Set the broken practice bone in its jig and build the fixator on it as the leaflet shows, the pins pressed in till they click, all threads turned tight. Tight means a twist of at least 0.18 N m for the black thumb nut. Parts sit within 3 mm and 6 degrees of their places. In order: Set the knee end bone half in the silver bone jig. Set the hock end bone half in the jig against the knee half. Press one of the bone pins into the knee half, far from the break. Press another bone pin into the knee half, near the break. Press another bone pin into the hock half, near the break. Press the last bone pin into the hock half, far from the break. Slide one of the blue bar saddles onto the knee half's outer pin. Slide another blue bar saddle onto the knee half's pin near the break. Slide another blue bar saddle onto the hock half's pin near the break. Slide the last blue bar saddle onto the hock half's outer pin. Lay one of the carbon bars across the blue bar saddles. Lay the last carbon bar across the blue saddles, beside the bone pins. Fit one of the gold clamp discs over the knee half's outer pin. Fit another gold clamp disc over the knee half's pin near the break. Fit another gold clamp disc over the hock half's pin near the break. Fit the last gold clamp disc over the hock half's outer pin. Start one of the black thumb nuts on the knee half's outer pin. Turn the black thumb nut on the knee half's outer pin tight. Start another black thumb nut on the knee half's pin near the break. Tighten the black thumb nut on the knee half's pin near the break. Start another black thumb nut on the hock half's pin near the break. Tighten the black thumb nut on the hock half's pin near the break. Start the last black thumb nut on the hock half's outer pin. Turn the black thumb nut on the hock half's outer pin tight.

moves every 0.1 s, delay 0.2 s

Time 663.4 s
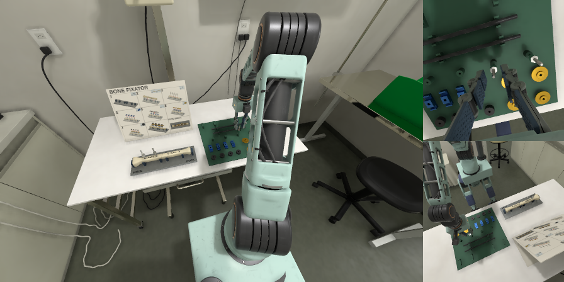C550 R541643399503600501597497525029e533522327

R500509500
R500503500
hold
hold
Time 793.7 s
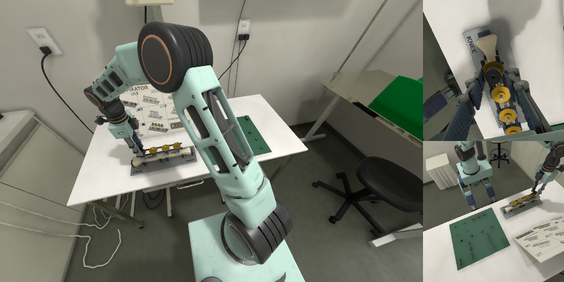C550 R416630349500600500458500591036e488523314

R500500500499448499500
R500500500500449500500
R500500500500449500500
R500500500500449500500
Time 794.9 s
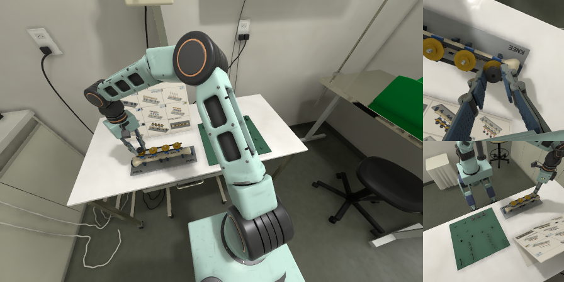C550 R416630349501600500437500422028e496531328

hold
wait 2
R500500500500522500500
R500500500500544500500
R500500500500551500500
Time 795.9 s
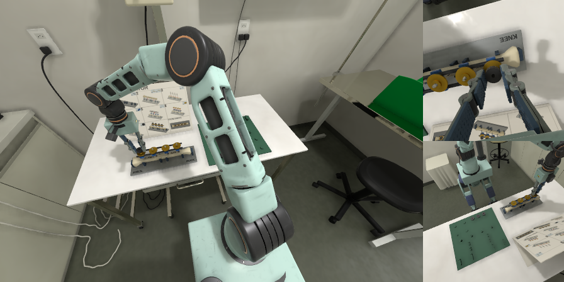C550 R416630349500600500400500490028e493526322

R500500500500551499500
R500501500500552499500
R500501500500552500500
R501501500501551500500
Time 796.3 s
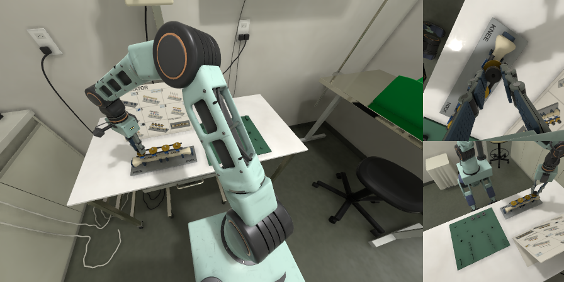C550 R417630349500600500429500571028e489524317

R501501500501549499500
R500500500500538500500
R500500500500525500500
R500500500500518500500
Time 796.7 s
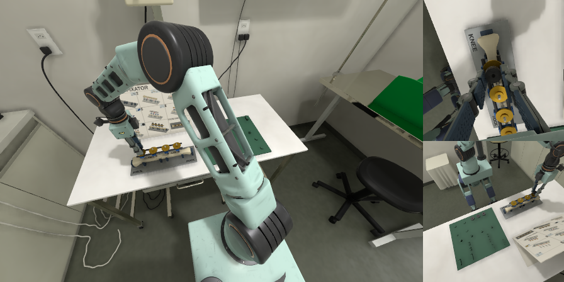C550 R417630349501600500486500599028e486522312

R500500500500517500500
R500500500500516500500
R500500500500519500500
R500501500500532500500
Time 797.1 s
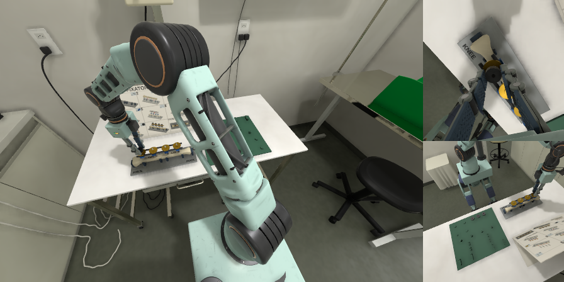C550 R417630349501600500517500598028e485522310

R500501500501544500500
R500501500501550500500
R500501500500551500500
R500501500500552500500
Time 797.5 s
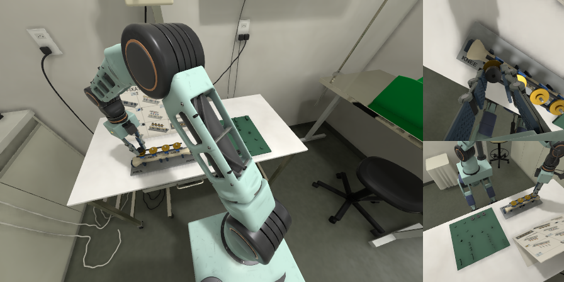C550 R417630349501600500570499571028e483521307

R500501500500552500500
R500501500501552500500
R500501500501552499500
R500501500500552499500
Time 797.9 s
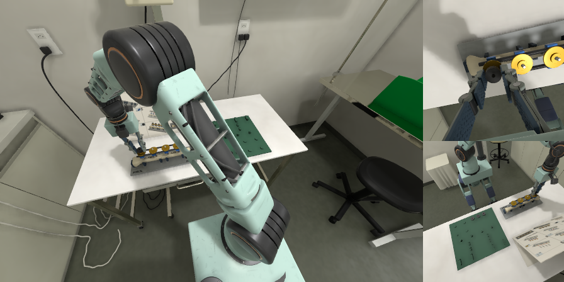C550 R416630349500600499599500512028e479521302

R500500500500552500500
R500500500501552500500
R500500500501552500500
R500500500501551500500
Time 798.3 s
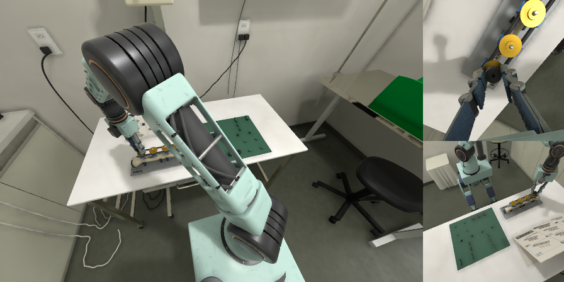C550 R416630349501600499578499438028e476522298

R500500501501552500500
R500500501500552500500
R500500501500551500500
R500500500501552500500
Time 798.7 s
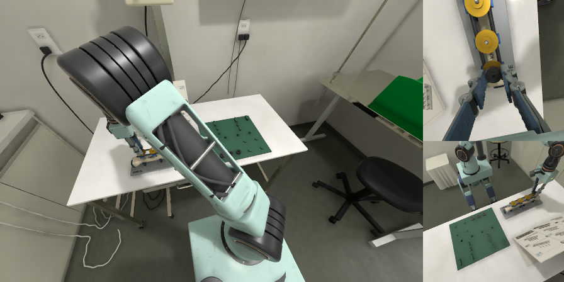C550 R416630349500600500513500401028e472523294

R500500500501549500500
R500500500501530500500
R500500501501511499508
R500500500500503499500
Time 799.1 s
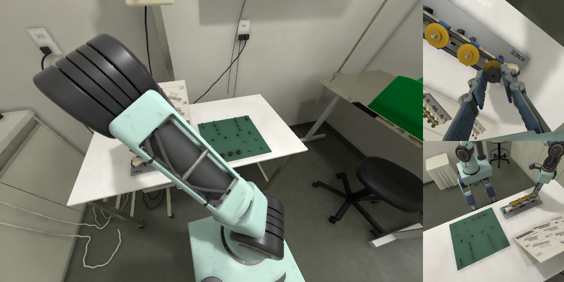C550 R416630349500600499444499417028e469524290

R500501500500501500500
hold
hold
hold
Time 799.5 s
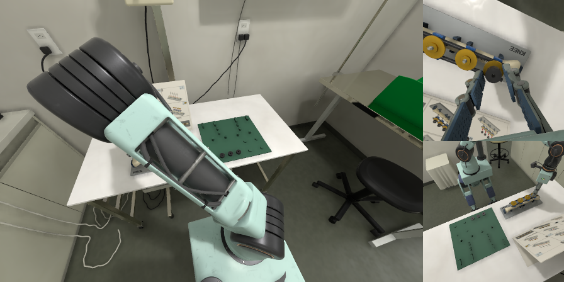C550 R416630349500600500439500421036e469524289

hold
hold
R500500500500479500500
R500500500500457500500
R500500500499448500500
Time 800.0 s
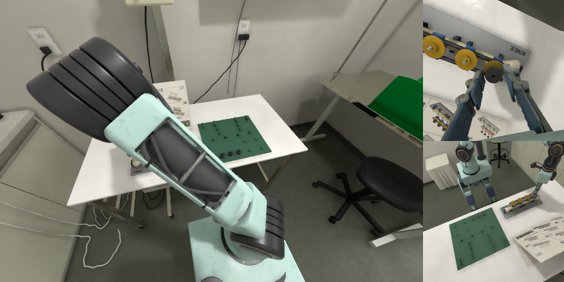C550 R416630349500600500449500414036e469524290

R500500500499449499500
R500499500500448500500
R500499500500448500500
R501500500499448500500
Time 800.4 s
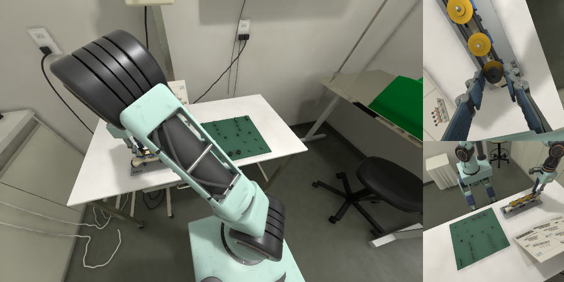C550 R416630349501600500525500403036e473522295

R500501500499448500500
R500500501499449500500
R500499500500449500500
R500500500500448500500
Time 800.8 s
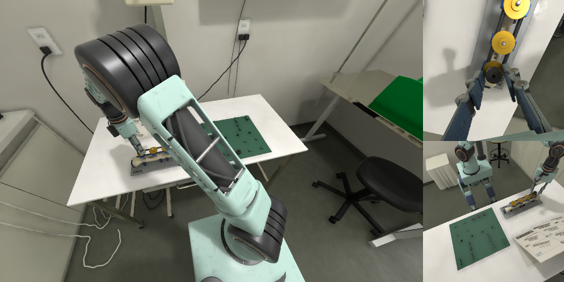C550 R416630349501600500586499448036e477522299

R500500500499448500500
R500500500499448500500
R500500500500448500500
R500500500500448500500
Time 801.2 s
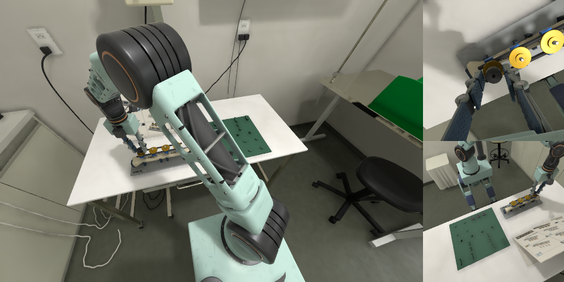C550 R416630349501600500597499524036e480522304

R500500500499449499500
R500500500499449499500
R500500500500448500500
R500500500500449500500
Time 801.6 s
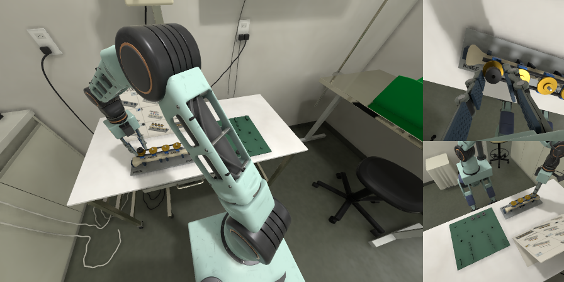C550 R416630349501600500552499586036e483522308

R500500500499449500500
R500501500499449500500
R500501500499448500500
R500500499500448500500
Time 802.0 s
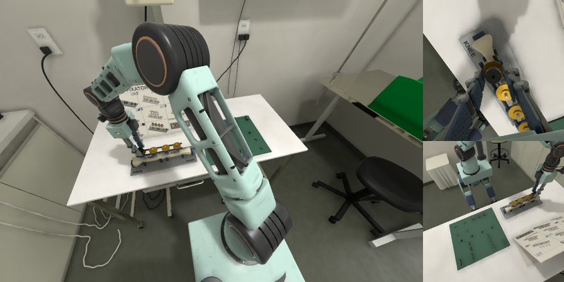C550 R417630349501600500477500597036e487523313

R500500500500449500500
R500500500499448500500
R500500500499448500500
R500500500500447500500
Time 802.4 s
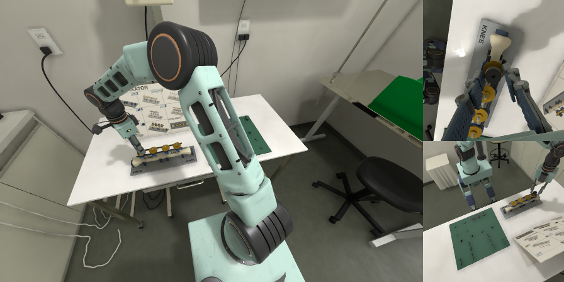C550 R416630349501600500415501553036e490525318

R500500500500449500500
R500500500499448500500
R500500500499448500500
R500500500500449500500
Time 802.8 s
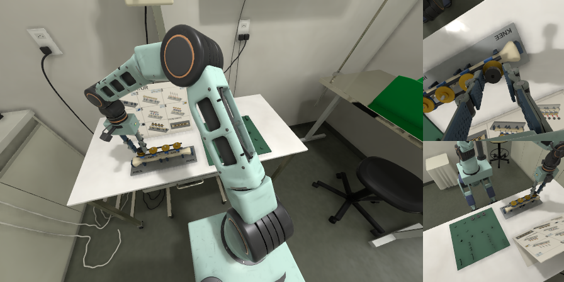C550 R417630349501600500403501477036e494528324

R499500500500452500489
R500500499500469500500
hold
R500500500500498500500
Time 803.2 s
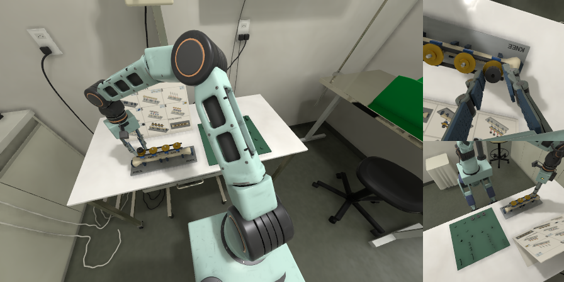C550 R417630349501600500436501423027e496531328

hold
hold
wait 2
R500500500500522500500
R501500500500543500500
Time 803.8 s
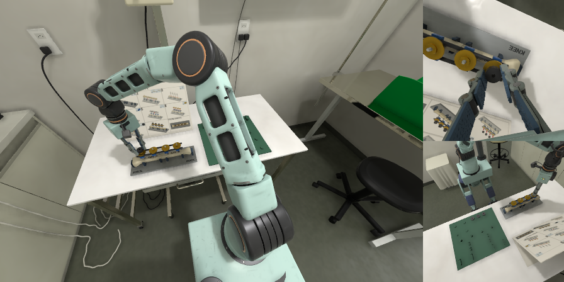C550 R417630349501600500438500422027e496531328

R500500500500551500500
R500500500500552500500
R500500500501552500500
R500500500501551500500
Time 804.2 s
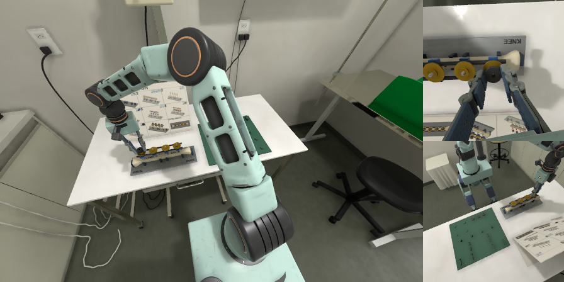C550 R417630349500600499404500472027e493527323

R501500500500552500500
R501500500500550500500
R500500500500537499500
R500500500500523499500
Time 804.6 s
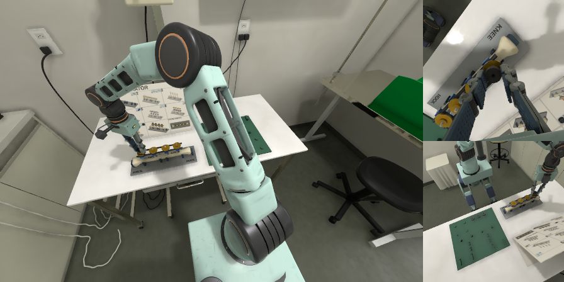C550 R417630349500600500412500548027e490524318

R500500500500518500500
R500500500501517500500
R500500500501517500500
R500500500500519500500
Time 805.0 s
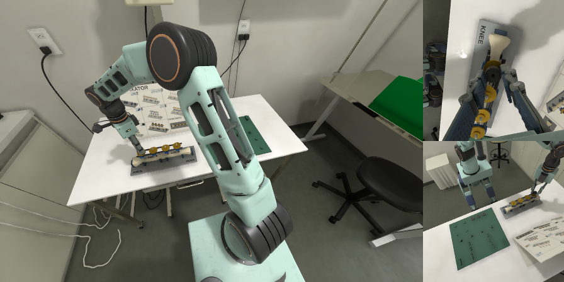C550 R417630349500600500436500576027e489524315

R500500500500531500500
R500501500500545500500
R500501500501550500500
R500500500501549500500
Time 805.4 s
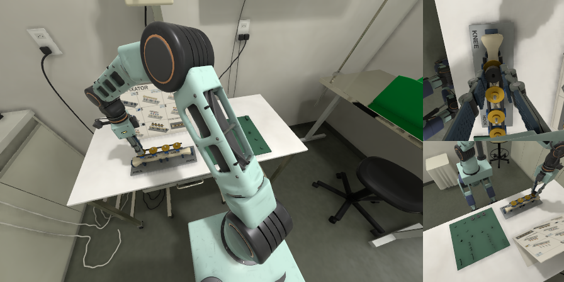C550 R417630349501600500471500596027e487523313

R500500500500537500500
R500500500500525500500
R500500500500519500500
R500500500501516500500
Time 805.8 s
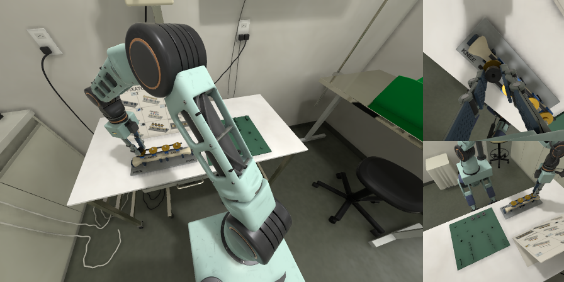C550 R417630349501600500533500594027e484522309

R500500500501516500500
R500500500500520500500
R500501500500532500500
R500501500501544500500
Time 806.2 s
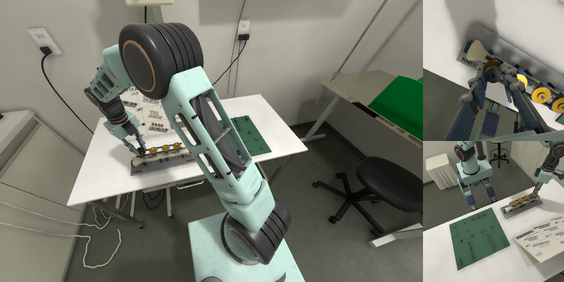C550 R417630349501600500557500582027e483522307

R500501500501550500500
R500500500500551500500
R500500500500552500500e494501493
R500501500501552499500
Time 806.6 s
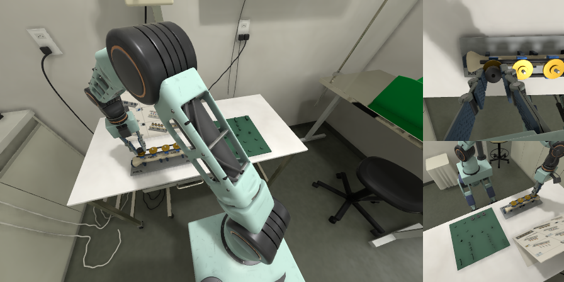C550 R416630349500600500595500530027e480521303

R500500500501551499500
R500500500501552500500
R500500500500552500500
R500500500500552500500
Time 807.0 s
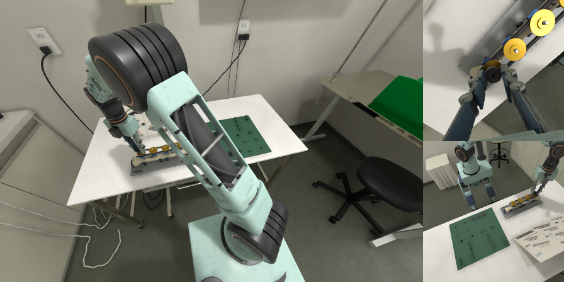C550 R416630349501600500589499455027e477522299

R500500500501552500500
R500500500501552500500
R500500501501551500500
R500500501501552500500
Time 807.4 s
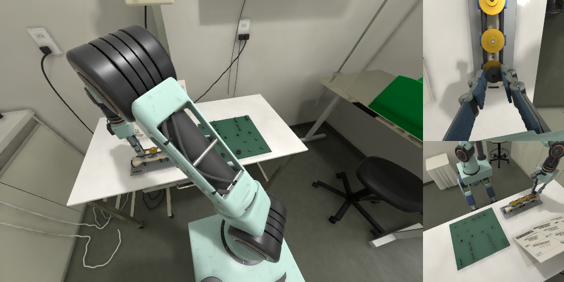C550 R416630349500600500531499405027e473522295

R500500501501552500500
R500500501500548500500
R500500500500531500500
R500500500501512500509
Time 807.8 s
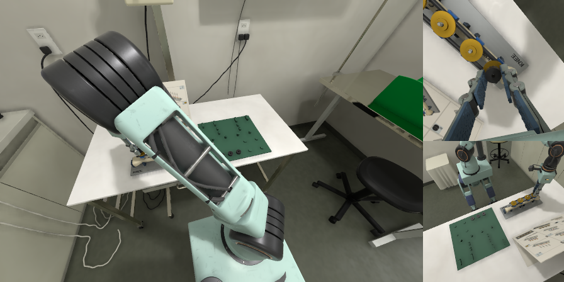C550 R416630349500600499456500410027e470524291

R500500500501503500500
hold
hold
R500501500500478500500
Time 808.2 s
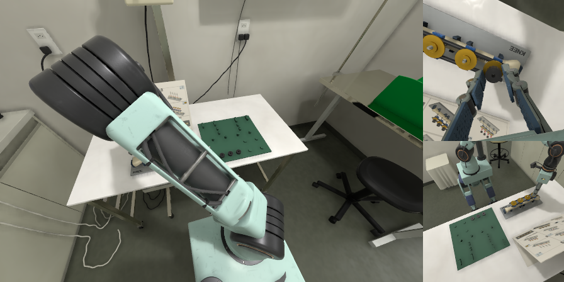C550 R416630349500600500439500421036e469524290

R500501500500457499500
R500500500499449499500
R500499500499449500500
R500499500499448500500
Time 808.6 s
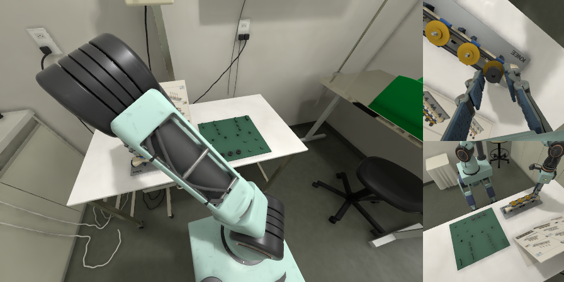C550 R416630349501600500476500403036e471523293

R500500500499448500500
R500501500499448500500
R500500500499448500500
R500500499500448500500
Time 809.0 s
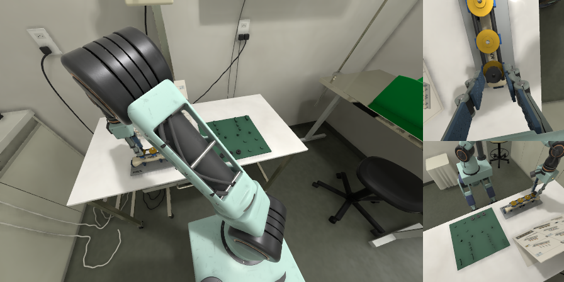C550 R416630349501600500551499414036e475522298

R500500500500448500500
R500500500499449500500
R500500501499449500500
R500500500499448500500
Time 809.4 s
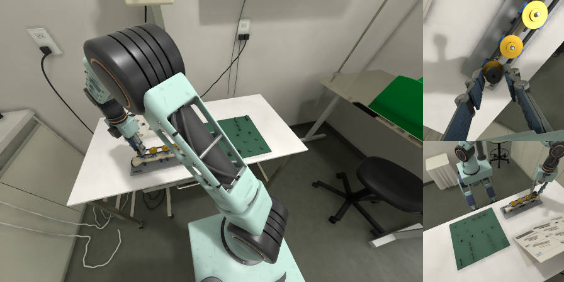C550 R416630349501600500597499476036e478522302

R500500500499449500500
R500500500500449500500
R500500500500448500500
R500500500500448500500
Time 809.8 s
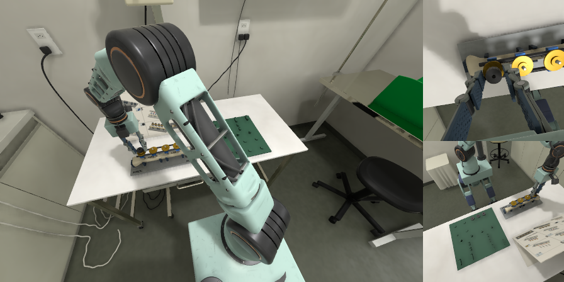C550 R416630349501600500586499551036e482522306

R500500500499448500500
R500500500499448500500
R500500500500449500500
R500500500500449500500
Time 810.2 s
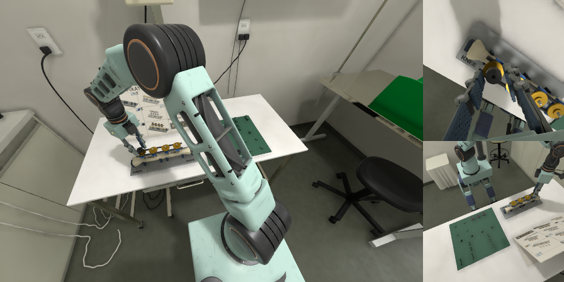C550 R416630349501600500525500597036e485522311

R500500500500448499500
R500500500500448499500
R500500499499449500500
R501500500499448500500
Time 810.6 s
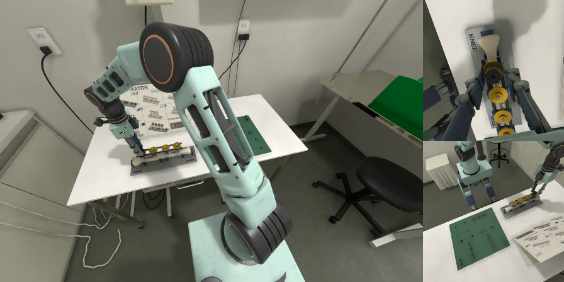C550 R416630349501600501441500581036e489524316

R501501500500449500500
R500500500500449500500
R500500500499449500500
R500500500499449500500
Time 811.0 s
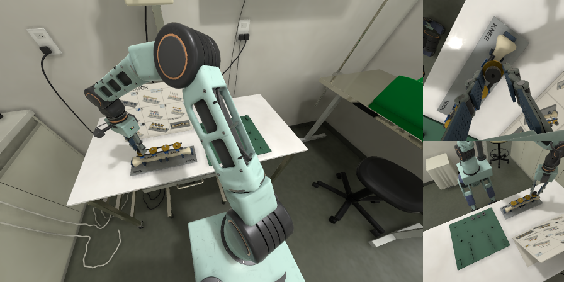C550 R417630349501600501403500526036e492526321

R500500500500449500500
R500500500500448500500
R500500500500452500489
R500501500499470500500
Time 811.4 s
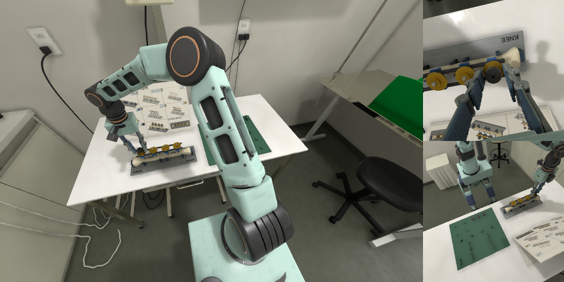C550 R417630349501600500413501450036e495529327

R499500500499489500500
R500500500500498500500
hold
hold
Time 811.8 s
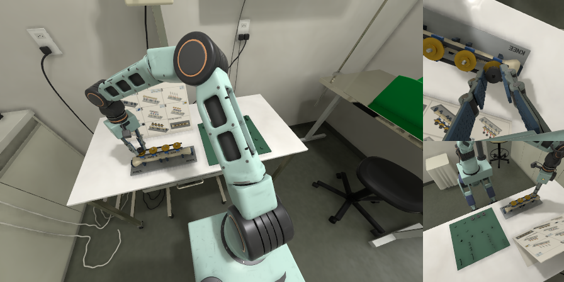C550 R417630349501600499437500422027e496531329

hold
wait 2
R500500500500521500500
R500500500500543500500
R500500500500551500500
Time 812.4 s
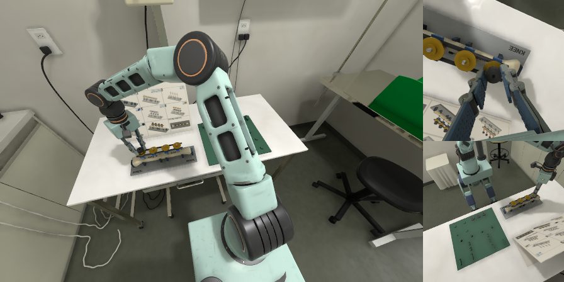C550 R417630349501600500434500425027e496530328

R500500500501552500500
R500500500501552500500
R500500500500552500500
R500500500500552500500
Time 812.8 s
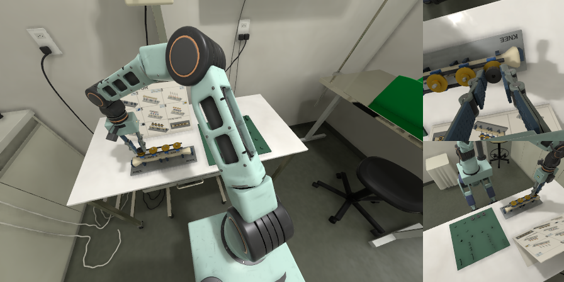C550 R417630349500600500400500490027e493526322

R500500500500552499500
R500500500500552499500
R500500500501552500500
R500500500501551500500
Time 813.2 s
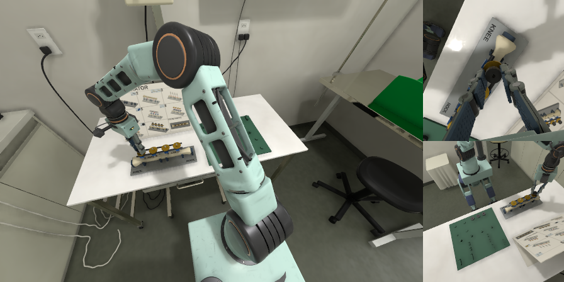C550 R417630349501600500423501564027e489524317

R500501500500552500500
R500501500500551500500
R500500500501551500500
R500500500501551499500
